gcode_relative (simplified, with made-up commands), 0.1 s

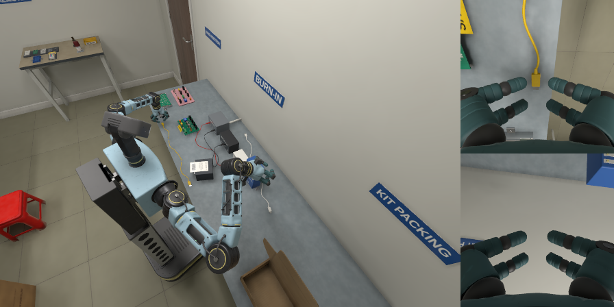R 464 -386 393, 77 -28 -58, 24 96 -14, 25, tips 19 -20 109, 19 20 109, -19 20 109, -19 -20 109. L 412 606 41, 0 0 -100, -97 25 0, 26, tips 19 21 109, 19 -21 109, -19 -21 109, -19 21 109. Base. Camera -15 -636 1146, 43 45 -78, 74 -67 2

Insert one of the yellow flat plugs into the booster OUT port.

T1 G91 G1 X0.0 Y0.0 Z0.0 A0.0 B0.0 C0.0 S25.1
T2 G91 G1 X-0.7 Y-5.8 Z-8.8 A0.0 B0.0 C0.0 S26.2
